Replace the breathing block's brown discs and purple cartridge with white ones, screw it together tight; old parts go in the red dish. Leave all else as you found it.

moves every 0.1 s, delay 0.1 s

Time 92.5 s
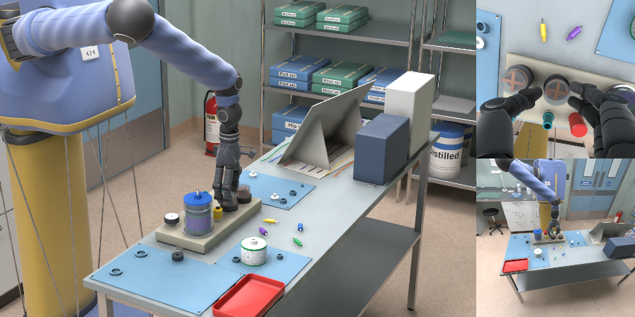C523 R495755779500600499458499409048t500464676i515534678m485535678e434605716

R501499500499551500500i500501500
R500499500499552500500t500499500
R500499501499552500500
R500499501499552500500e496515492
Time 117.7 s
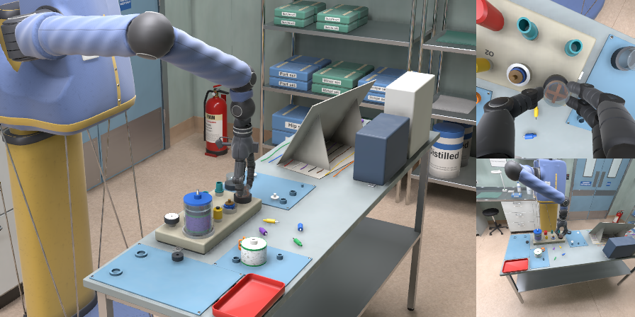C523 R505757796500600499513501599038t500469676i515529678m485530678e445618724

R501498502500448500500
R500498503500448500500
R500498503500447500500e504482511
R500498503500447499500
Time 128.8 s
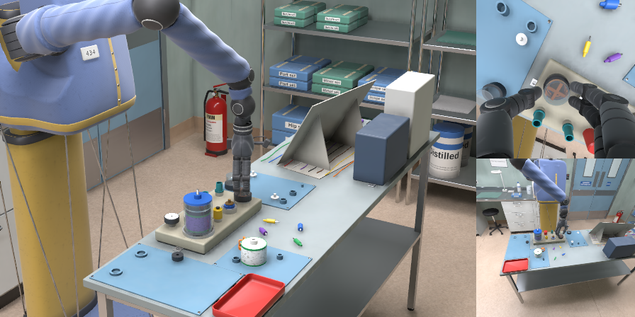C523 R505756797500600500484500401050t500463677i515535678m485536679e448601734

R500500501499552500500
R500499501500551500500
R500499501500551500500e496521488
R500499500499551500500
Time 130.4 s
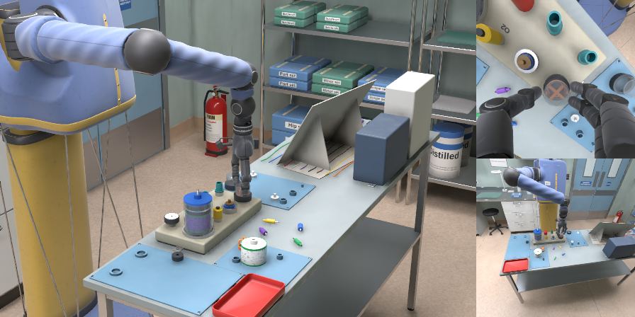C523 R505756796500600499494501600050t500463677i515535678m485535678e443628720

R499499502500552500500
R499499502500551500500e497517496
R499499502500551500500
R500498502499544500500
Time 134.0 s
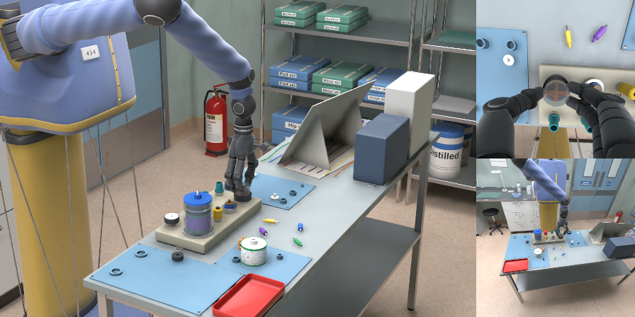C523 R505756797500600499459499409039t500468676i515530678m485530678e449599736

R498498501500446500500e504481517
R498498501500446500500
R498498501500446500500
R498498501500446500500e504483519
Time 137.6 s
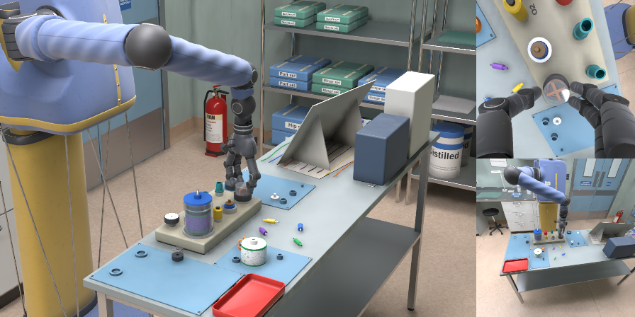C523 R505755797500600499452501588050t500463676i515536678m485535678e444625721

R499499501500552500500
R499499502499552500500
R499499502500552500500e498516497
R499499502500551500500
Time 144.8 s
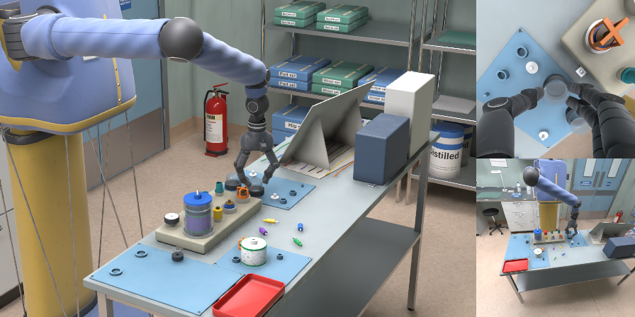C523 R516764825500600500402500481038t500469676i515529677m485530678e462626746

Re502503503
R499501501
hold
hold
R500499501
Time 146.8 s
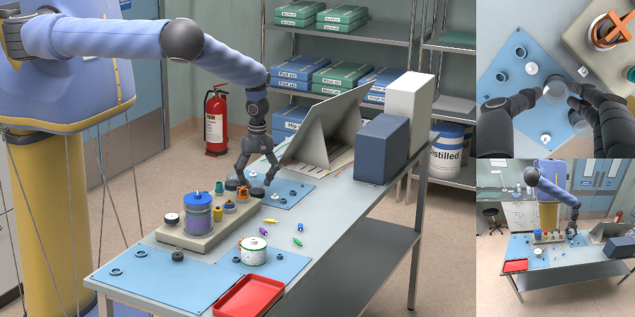C523 R516766825500600499402500482046t500465676i515533677m485533678e463627747

Rt500497500
hold
hold
R499496501
R499491501
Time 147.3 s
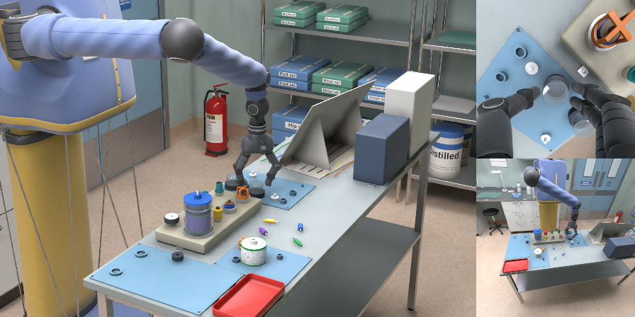C523 R516766825500600499402500482054t500461676i515537677m485538678e463627747

R499486501
R499485501
R499488502
R500493502
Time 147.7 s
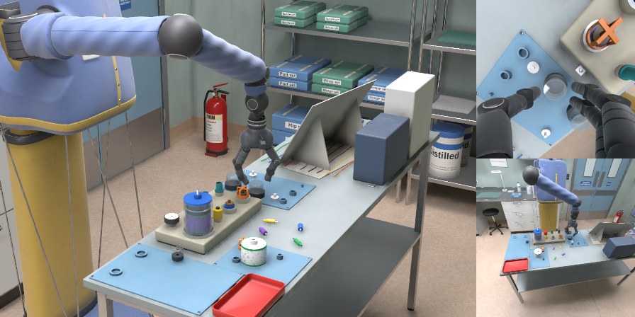C523 R516761825501600499402500482054t500461676i515537677m485538678e462624747

hold
hold
hold
R498488497500506500500t500508500i500493500m500492500
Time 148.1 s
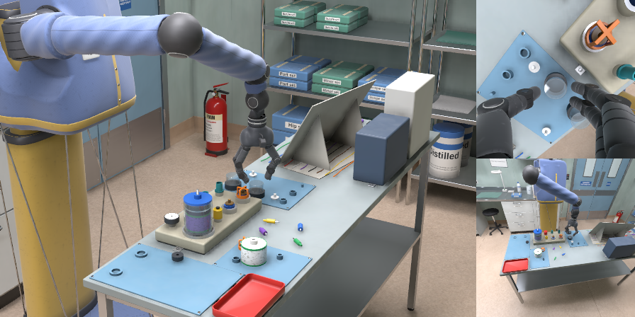C523 R516760825500600499402500482054t500461676i515537677m485538678e462623747

R496477490500512500500t500502500i500499500m500499500
R491471475499521500500t500509498i500494499m500493499
R486474461499528500500t500504500i500496500m500496500e475489465
R484480451500533500500i500496501e469494458
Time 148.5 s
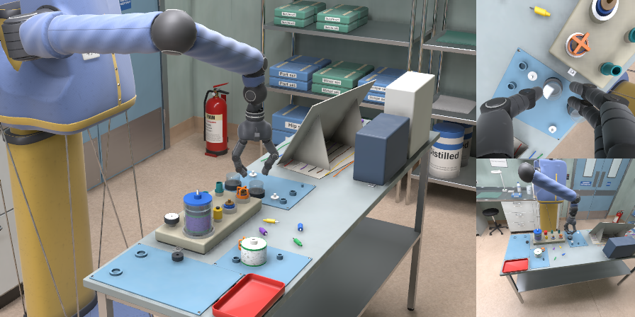C523 R514751818501600499400501504044t500467675i515533677m485533677e458620741

R483488449500533501500t500502501i500497501m500497501
R486498458500528501500t500501500i500499500m500499500
R490505471500520501500t500510497i500493498m500493498
R495507486499511500500t500501500i500498500m500498500
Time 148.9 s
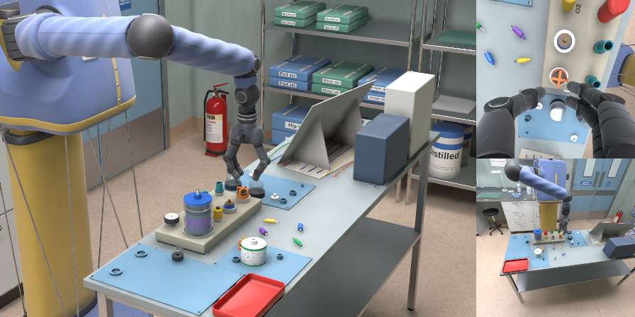C523 R508748798501600500411501545037t500470676i515530678m485530678e445619724

R499504497499504500500t500505499i500495499m500495499
Rt500496502i500501501m500502501
R500499502i500501501
hold
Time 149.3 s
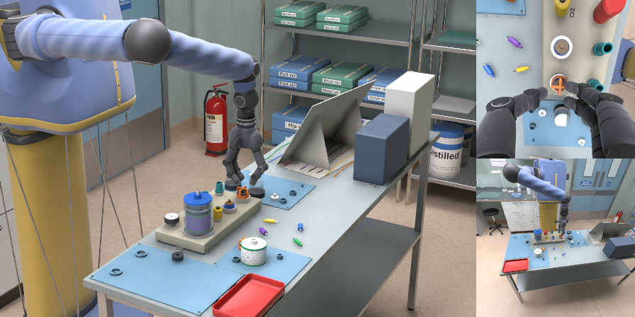C523 R507750796500600499414501551031t500473676i515526677m485526677e443621721

hold
R499506501500499500500
R499514501500498500500
R499518501
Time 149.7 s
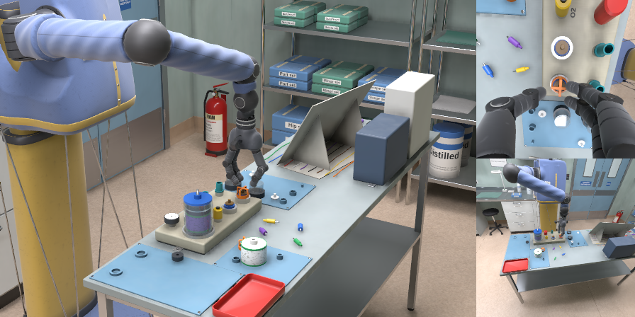C523 R507751796500600499414501550034t500471677i515528678m485528678e443622721

R499516501
R499509501
hold
hold
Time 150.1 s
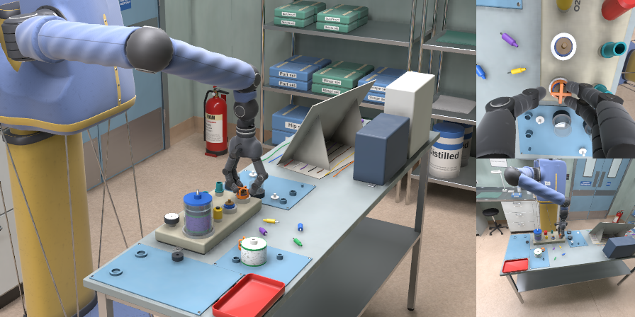C523 R507757796500600499413501549034t500471677i515528678m485528678e444626721

hold
Rt500504500i500495500m500497500
Rt500505500m500496500
Rt500505500i500495500
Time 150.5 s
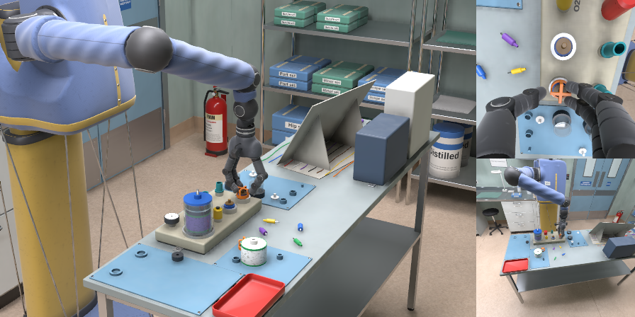C523 R507757796500600499413501549031t500473677i515526678m485527678e444626721

Rt500505500i500495500m500496500
Rt500505500i500495500m500496500
Rt500505500i500495500m500496500
Rt500499500i500498500m500496500
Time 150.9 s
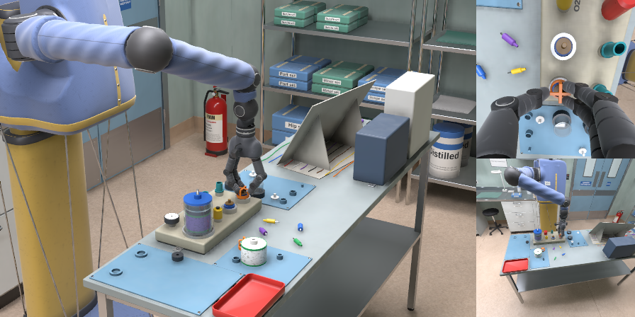C523 R507757796500600499413501549021t500478677i515521678m485523678e444626721

Rt500502499i500498499m500499500
Rt500505498i500496498m500498499
Rt500509497i500494498m500497499
Rt500509497m500496498
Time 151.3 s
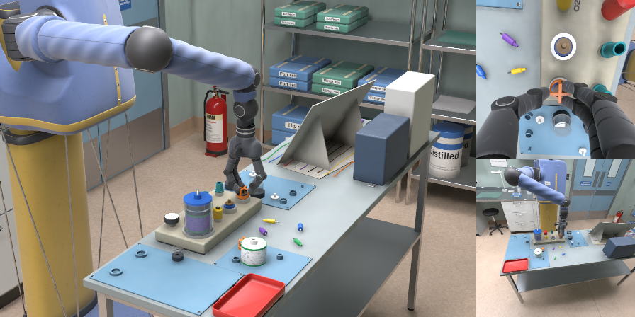C523 R507757796500600499413501549020t500479677i515520678m485522678e444626721

Ri500494498m500495498
hold
Ri500493498
hold
R500497502
R500488502e499492500
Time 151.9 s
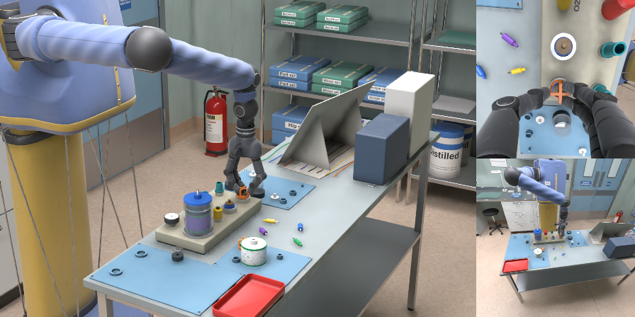C523 R507757796500600499413501549019t500480676i515520678m485522677e444626721

R500477502e498484501
R501469504
R502470509
R507481520
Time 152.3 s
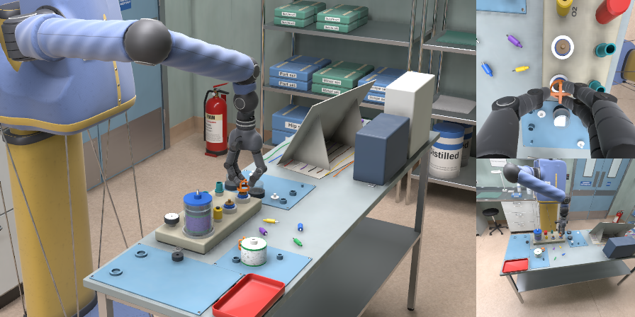C523 R507750796501600499413501549019t500480676i515520678m485522677e443621721

R513494533
R517506545
R520512552e533512540
R520514555e533512544
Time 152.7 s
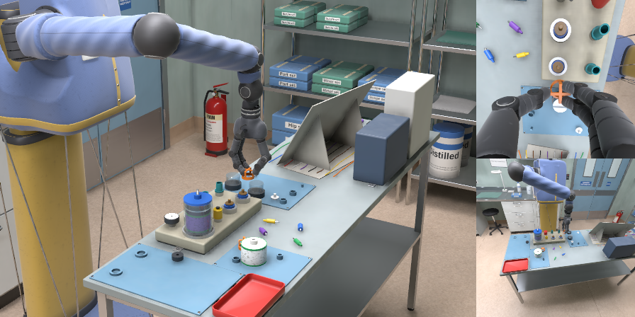C523 R512746808500600499413500549019t500480676i515520678m485522677e450620730

R520513554
R519514553
R518517549
R513525536500501499500
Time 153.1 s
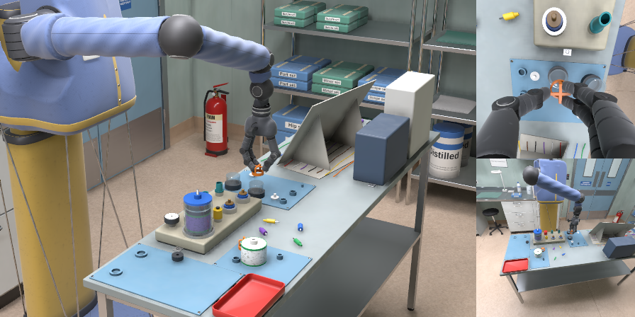C523 R520752830500600499413500549019t500480676i515520678m485522677e463625749

R507533522
R503532509
R500526503e503518505
R499517500
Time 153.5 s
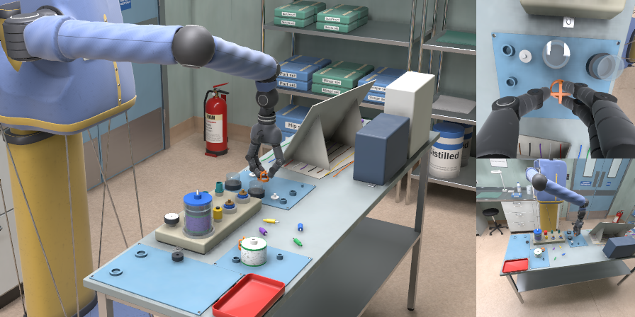C523 R524765841500600499413500550019t500480676i515520678m485522677e469635759

R499509501
R499503501
hold
hold
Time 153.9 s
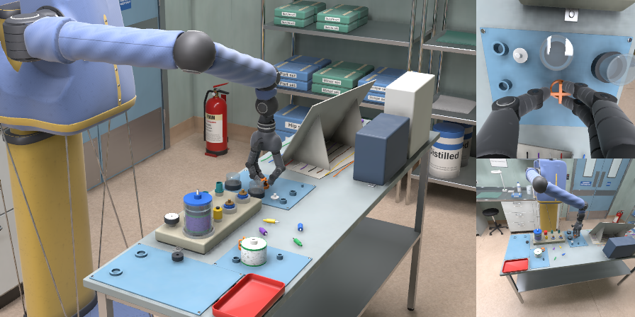C523 R524770841500600499413501550019t500480676i515520678m485522677e470638760

R500499501
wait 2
Rt500504499i500497499m500497499
Rt500501500i500499500m500499500
Rt500498500i500502500m500502500
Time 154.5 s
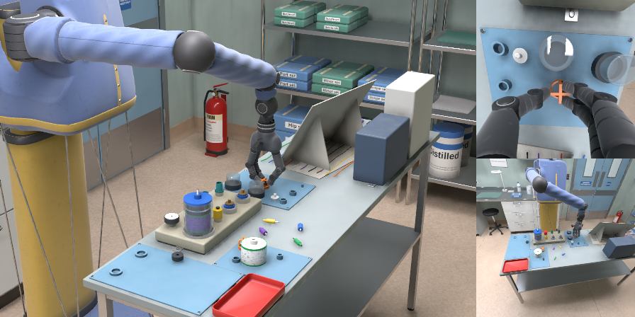C523 R524770841500600499413501550019t500479676i515520678m485522677e470638760

Rt500497500i500503500m500503500
Rt500496500i500504500m500504500
Rt500495500i500506500m500505500
Rm500503500
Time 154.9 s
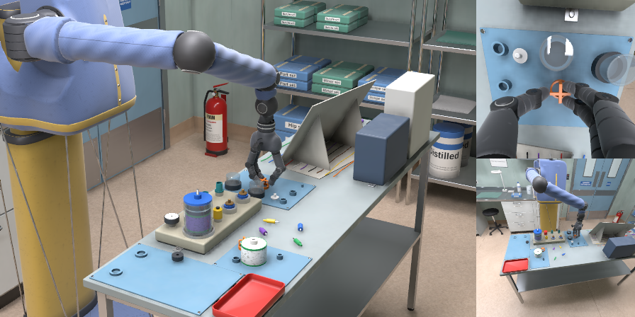C523 R524770841500600499413501550025t500476677i515522678m485524678e470638760

Rt500497500
hold
hold
R500494501
R500484501
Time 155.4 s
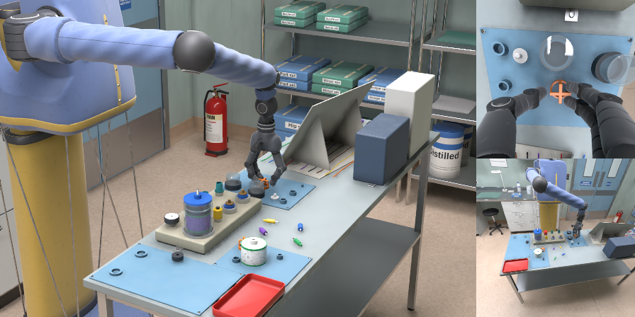C523 R524770841500600499413501550033t500472677i515527678m485527678e470638760

R500477501
R499475501
R498482501
R499491501
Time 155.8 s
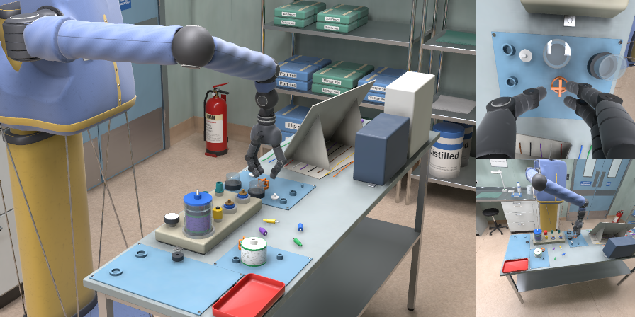C523 R524762841501600499414501550033t500472677i515527678m485527678e469634759

hold
hold
hold
hold
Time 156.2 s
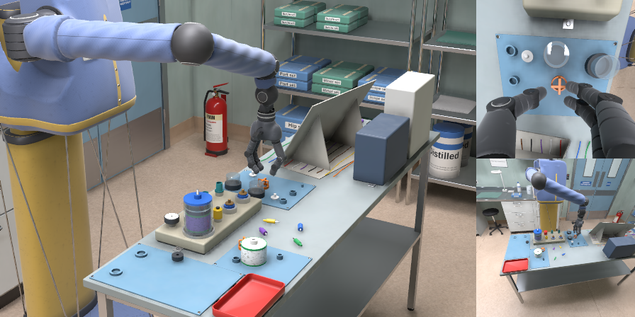C523 R524760841500600499414501550033t500472677i515527678m485527678e469632759

Rt500499500m500500501
Rt500490503i500509502m500509503
Rt500470506i500529505m500529506
Rt500454504i500547503m500547503
Rt500450498i500549498m500549498
Ri500535495m500536495
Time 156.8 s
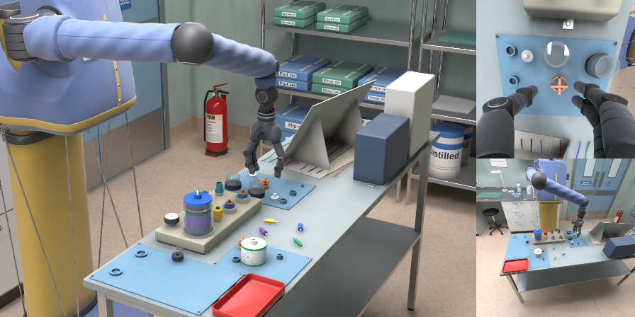C523 R524760841500600499413501550084t500446683i515552684m485552684e469632759

Rt500480495i500522495m500522495
Rt500489496
Ri500505499
R499497500t500502499i500496500m500497500
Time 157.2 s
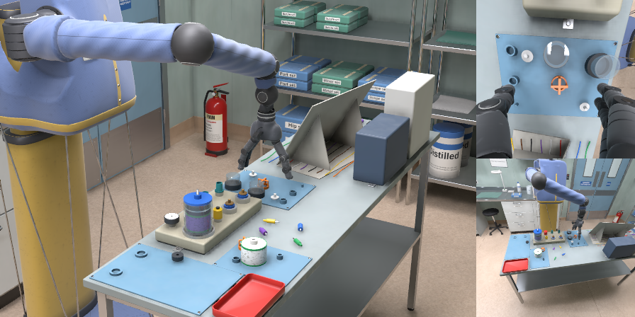C523 R524760841500600499413501550152t500410678i515589678m485589679e469632759

R497488496t500512500i500488500m500488500
R493479489t500513500
R485475475t500511500i500490499m500490499e486481475
R477477461t500508499i500489499m500490499e478480462
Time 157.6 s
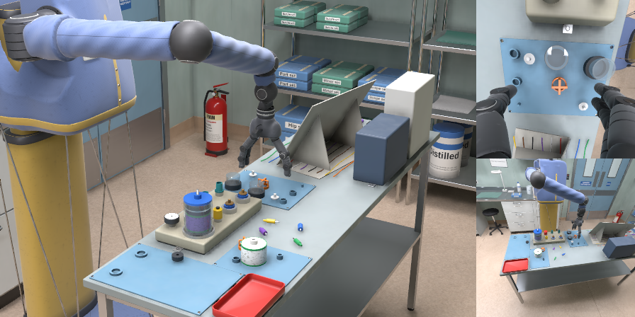C523 R523756838501600499414501550139t500418677i515580679m485580679e467630756

R473478451t500506500i500489500m500489500
R471479448t500506500i500488500m500488500
R471479448t500506500i500489500m500488500
R471480449t500507500i500495500m500495500e463482456
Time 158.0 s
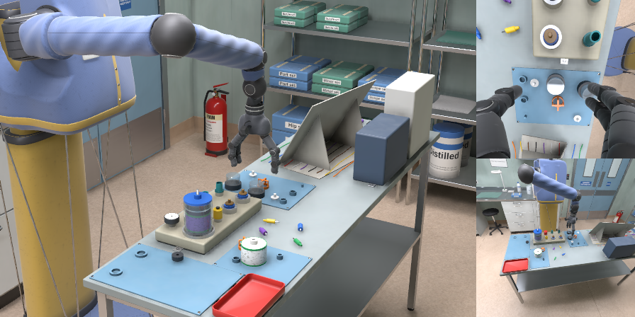C523 R513747820501600499413501550118t500427677i515568678m485568678e456621737

R471479450t500508500i500496500m500495500
R471478450t500508500i500498500m500498500
R471479450t500499500i500496500m500496500
R472480449t500499500i500499500m500499500
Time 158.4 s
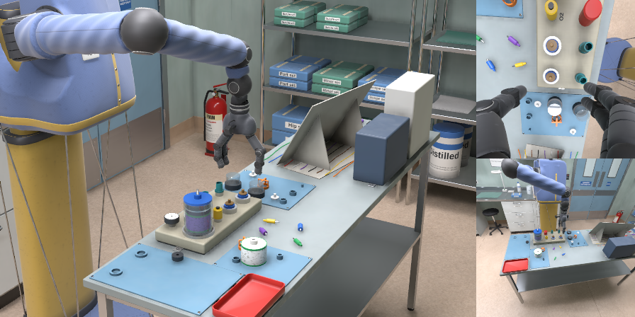C523 R501739798501600499413502550103t500436677i515561678m485560678e439614719

R472480449t500499500i500499500m500499500e453486465
R472479449t500505500i500497500m500497500e451485467
R472480450t500503500i500499500m500499500e450488469
R471481450t500503500i500501500m500501500e449492471
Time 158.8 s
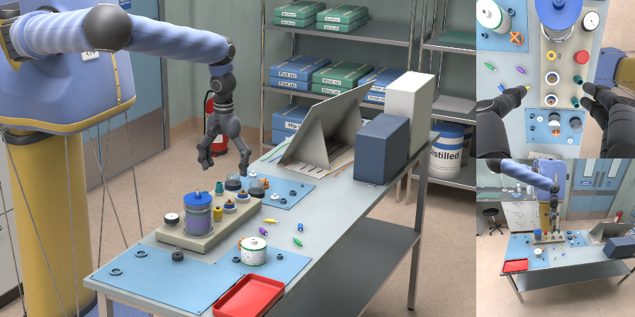C523 R490731776501600499413501550101t500436677i515559678m485559678e419608703

R471485449e448495473
R472489450e449498475
R476499457t500501500e458504480
R482508468e470509485
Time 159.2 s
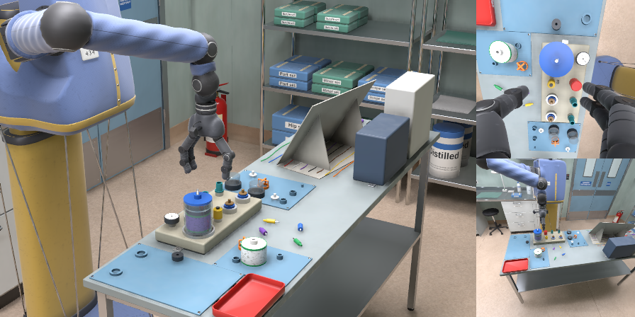C523 R478725754501600500413501550099t500438677i515559678m485559678e397605691

R489520482499499501500e487514491
R496525493e499516495
R499519501
R500507502
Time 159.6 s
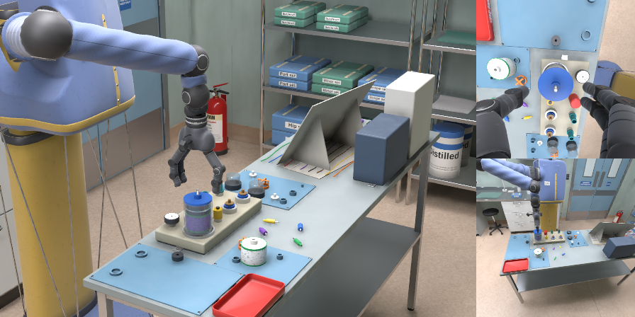C523 R473732744500600499413500549098t500439677i515559678m485559678e390610687

hold
hold
R499499501
hold
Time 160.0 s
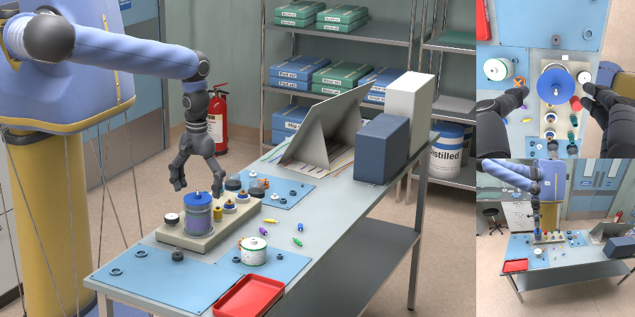C523 R473734744500600499413500549098t500439677i515559678m485559678e391611686

hold
hold
R500507502
R500515501
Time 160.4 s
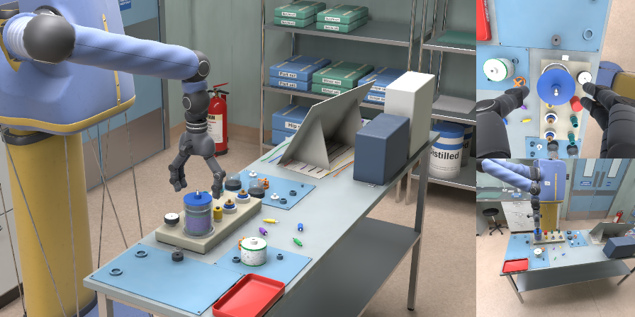C523 R473734744500600499413500549098t500439677i515559678m485559678e391611686

R499523501
R500524501500500499500
R499523502
R500517501e502510499
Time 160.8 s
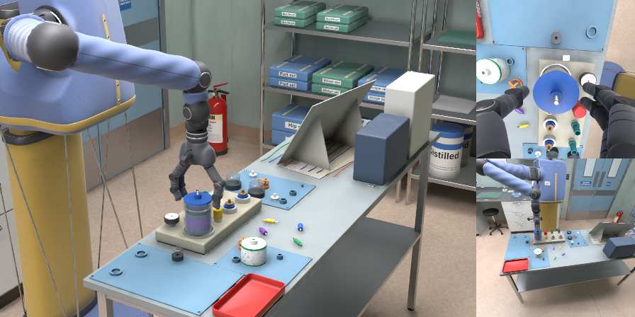C523 R473743744500600499413500549098t500439677i515560678m485559678e393617686

R499509502
hold
hold
hold
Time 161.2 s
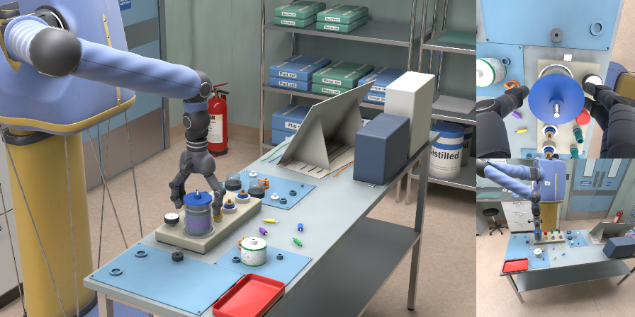C523 R473748744500600499413501549098t500439677i515560678m485559678e394619686

Rt500504500i500495500m500496500
R500499501t500505500m500495500
Ri500495500
Ri500495500m500495500
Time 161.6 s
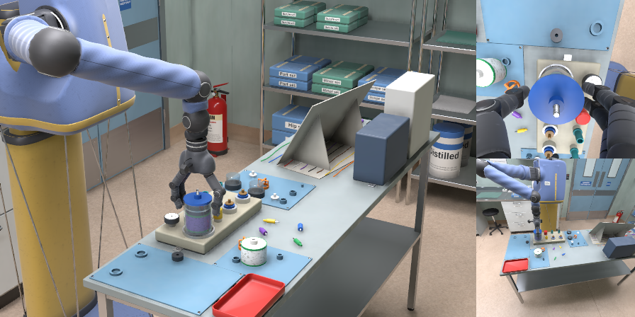C523 R473748744501600499413501549093t500442677i515557678m485557678e393619686

Rt500502500i500495500m500495500
Rt500502500i500495500m500495500
Rt500504500i500495500m500495500
Rt500505500i500495500m500495500
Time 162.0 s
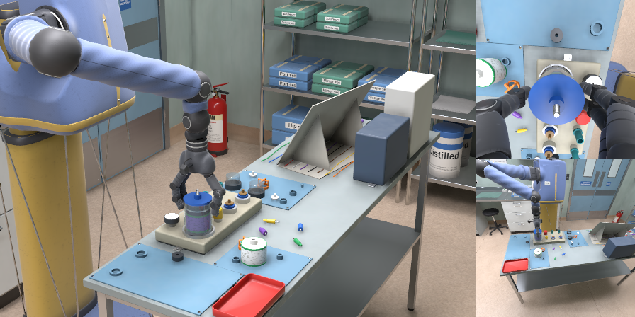C523 R473748744501600499413501549085t500444677i515551678m485551678e394619686

Rt500505500i500495498m500495498
Rt500500499i500500501m500495496
Rt500505500i500497500m500497500
Rt500512499i500492500m500493501
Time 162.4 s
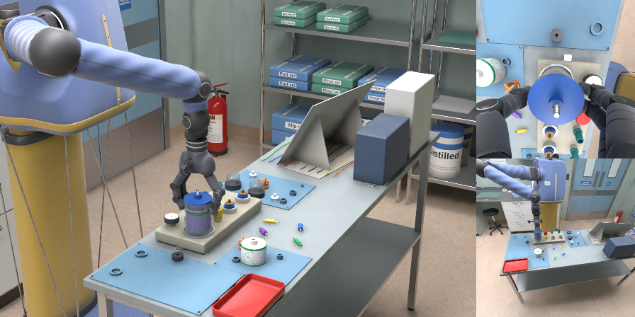C523 R473748744501600499413501549079t500447677i515548677m485548677e394619686

Rt500517499i500488499m500490501
Rm500488500
Rt500517498i500486498m500487499
hold
Rm500487499
R499497501
R500487501
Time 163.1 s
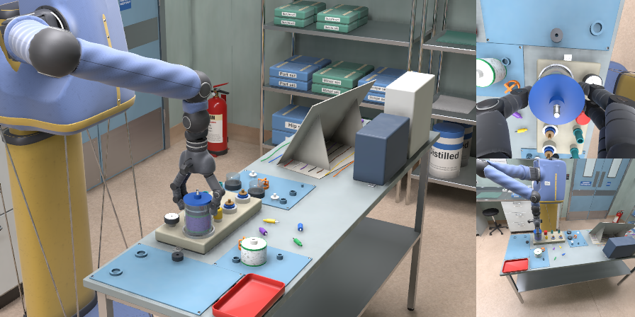C523 R473748744501600499413501549076t500449677i515548678m485547678e393619686

R500475501
R500465502
R500462502
R500461502e491479501
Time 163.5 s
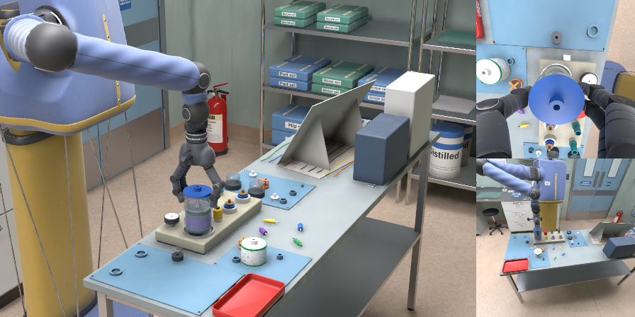C523 R473740744501600499413501549076t500449677i515548678m485547678e391615686

R500461501e493479503
R500461501e492474504
R500461501e493465508
R500462502e494466509
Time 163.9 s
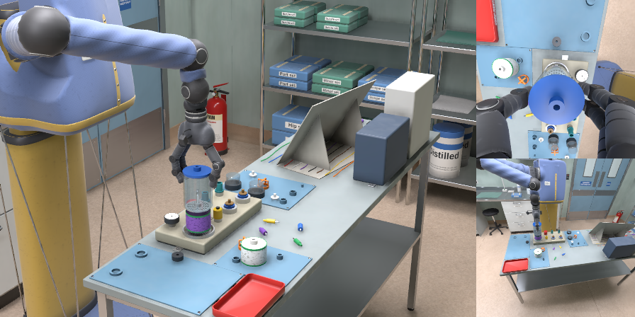C523 R473725744501600499413501549076t500449677i515548678m485547678e388605687

R501462501e492475506
R501468494e490485502
R503477485
R505496472
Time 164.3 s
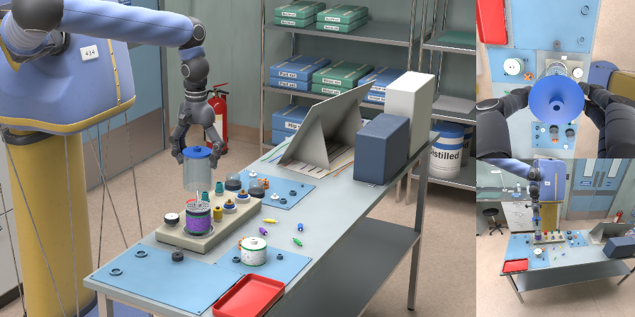C523 R473710743501600499413501549076t500449677i515548678m485547678e384593690

R506514461
R507530457
R507539458e498525491
R506544459e500526492
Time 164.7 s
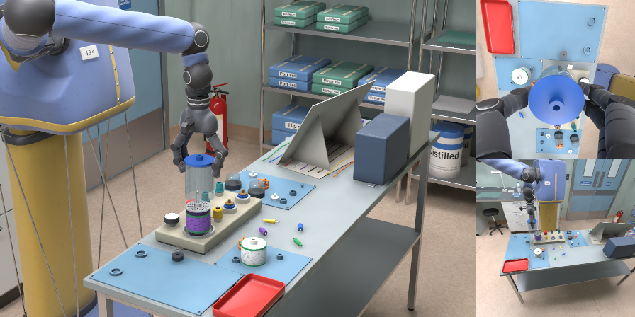C523 R476714728500600500413500549076t500449677i515548678m485547678e381597687

R506544460e501525493
R506544460e503526494
R506544461e503531493
R506543463499501499500e503535493
